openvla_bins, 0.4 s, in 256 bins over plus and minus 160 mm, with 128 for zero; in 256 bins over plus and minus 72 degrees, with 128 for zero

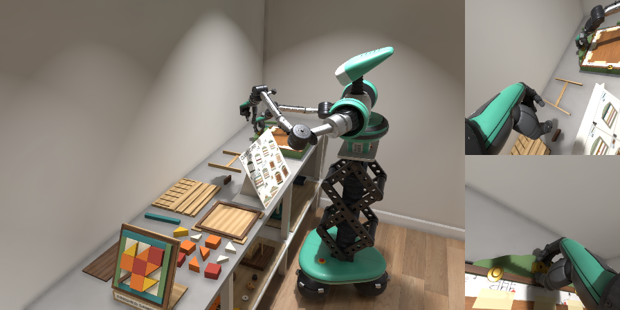R 185 -157 2668, 0 91 42, -77 -27 58, 16, tips 13 31 124, 24 63 125, 6 61 124, -10 40 60, -21 39 54. L 96 -188 2096, 0 90 43, 52 37 -77, 20, tips 15 -22 124, 15 -71 125, 6 -43 74, -10 -41 66, -21 -39 60. Base. Camera 1089, 0 -90 -43

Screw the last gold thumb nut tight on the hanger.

127 128 128 128 192 158 3 129 127 129 128 129 129 128 129 128 128 129 127 128 129 127 128 128 128 128 128 128 52 128 128 128 128 128 128 128 128 128 128 128 128 128 128 128 128 128 128
